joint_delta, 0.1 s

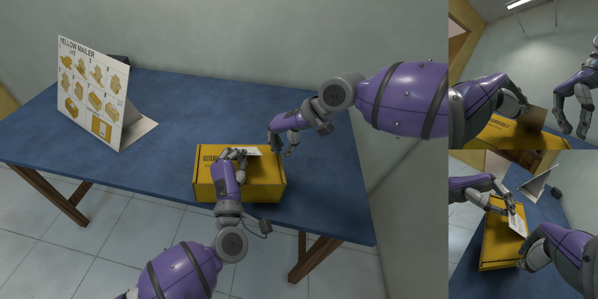R joints 104 45 -104 86 97 -44 -20, 538 -157 142, -8 -12 -99, 55 83 -14, 10, tips 15 34 125, 21 59 126, 4 60 126, -12 60 122. L joints 31 10 -57 90 -90 -56 146, 508 -47 158, 86 -44 -26, -49 -56 -67, 0, tips 15 -44 124, 22 -52 125, 4 -52 124, -12 -48 122. Torso joints 481. Base. Head 0 48. Camera 139 0 590, 67 0 -74, 0 -100 0

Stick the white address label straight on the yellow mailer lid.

R500500500500500500500501t501500500i500501500m500501500 L492501492488484490520500t502483493i498512495m500505497r500500500 B500500500
